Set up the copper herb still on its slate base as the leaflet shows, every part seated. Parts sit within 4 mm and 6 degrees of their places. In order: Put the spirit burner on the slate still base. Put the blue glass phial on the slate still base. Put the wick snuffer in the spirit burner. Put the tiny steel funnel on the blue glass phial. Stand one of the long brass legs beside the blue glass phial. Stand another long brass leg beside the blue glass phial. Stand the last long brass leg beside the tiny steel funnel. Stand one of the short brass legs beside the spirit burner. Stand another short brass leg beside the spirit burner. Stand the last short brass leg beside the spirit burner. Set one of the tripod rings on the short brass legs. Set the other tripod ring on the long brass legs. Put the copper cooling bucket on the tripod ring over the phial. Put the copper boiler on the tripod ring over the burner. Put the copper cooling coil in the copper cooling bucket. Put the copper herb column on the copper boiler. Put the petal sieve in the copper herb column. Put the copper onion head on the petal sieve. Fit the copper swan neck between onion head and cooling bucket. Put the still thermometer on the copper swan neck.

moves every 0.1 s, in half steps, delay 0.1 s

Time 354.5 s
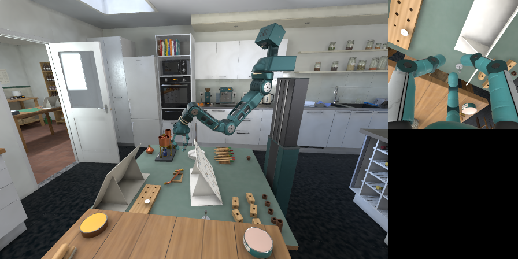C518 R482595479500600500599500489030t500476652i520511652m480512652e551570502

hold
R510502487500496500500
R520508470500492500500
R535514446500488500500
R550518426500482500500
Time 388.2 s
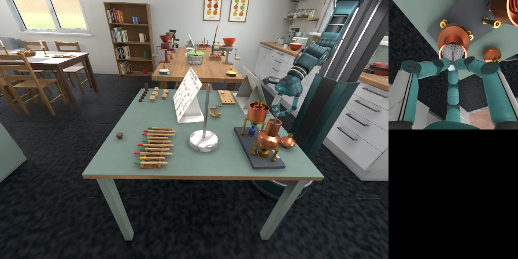C534 R594581405497600499589503546007t500486649i509505648m491505648e655524463

R500510500i485484486m516482485
R499512502i484484486m516482485
R499512502i484484487m516482486
R500510500i484484487m516482486
R500512500i484484487m516482486
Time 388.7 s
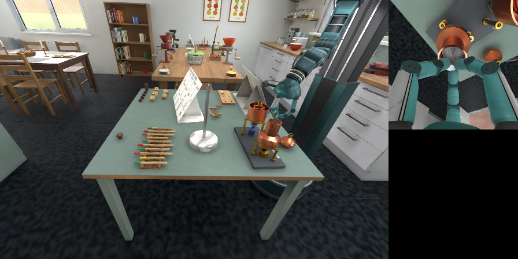C534 R594584405497600499589503546007t500486649i509505648m491505648e655524463

R500512500i484483486m516482485
R500512500i484483486m516482485
R500510500i484483486m516482485
R500510500i484483486m516482485
R500506500i484483486m516482485
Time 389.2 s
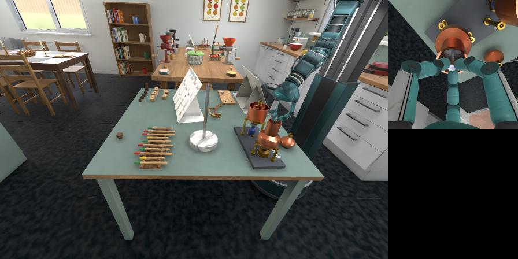C534 R594587405497600499589503546007t500486649i509505648m491505648e655524463

Ri484483486m516482485
Ri484483486m516482485
Ri484483486m516482485
Ri484483486m516482485
Rt500513493i491491493m510491493
Rt500501500i499499500m501499500
Rt500499500i501500500m499500500
Rt500499500i501501500m499501500
Rt500499499i501501499m499501499
R500502500t500498500i502501500m498501500
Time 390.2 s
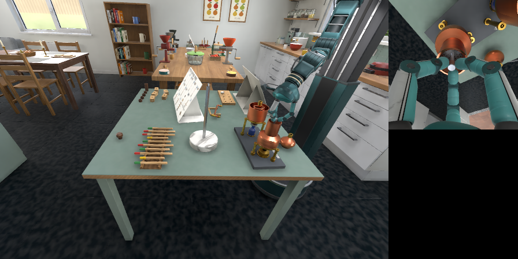C534 R594587405497600499589503546012t500483650i511507649m489507649e655524463

Rt500498499i502501500m498501500
hold
Rt500498501i505503502m495503502
Rt500497502i506504502m494504502
Rt500496503i507504503m493504503
Rt500497502
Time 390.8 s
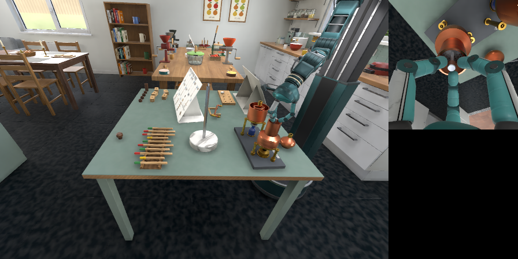C534 R594587405497600499589503546025t500478651i518510651m482510651e655524463

R502496499t500497501
R502490499i502501501m498501501
R514484494t500496500i504502500m496502500
R535482487i503502500m497502500
R562490478501502498500
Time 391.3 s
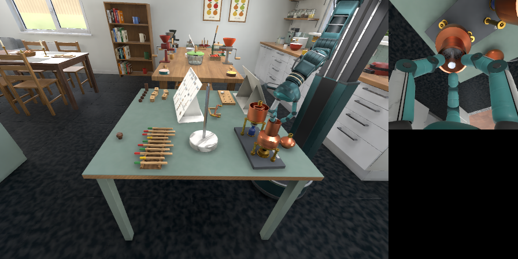C534 R597585403497600499589503546036t500473652i522513652m477513652e657525463

R587502470
R603512466500502500500
R609518466500502500500
R612518471501504498500
R612518477
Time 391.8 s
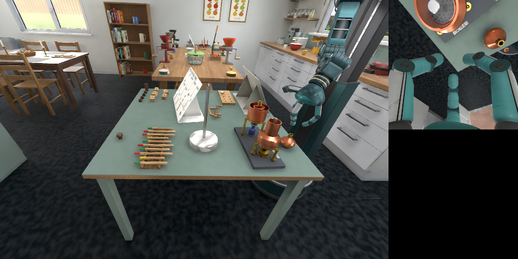C534 R623587395498600499590503544037t500473652i523513652m477513652e671532462

R613518481501502498500
R613518488501502498500
R614518492
R615518496501502498500
R613520502501502498500
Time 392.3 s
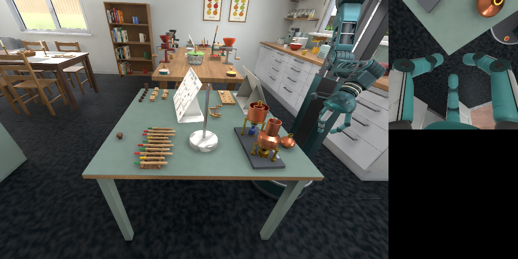C534 R649591392498600499591502542037t500473652i523513652m477513652e685538464

R612520508501504498500
R613520512
R613518519501502498500
R612520524
R610520530501502498500
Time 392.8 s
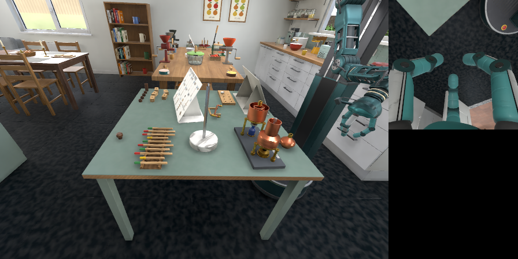C534 R678596395499600499592501540037t500473652i523513652m477513652e698543469

R608520536
R607520542501504498500
R603522549
R599522554502502499500
R596522558502502499500
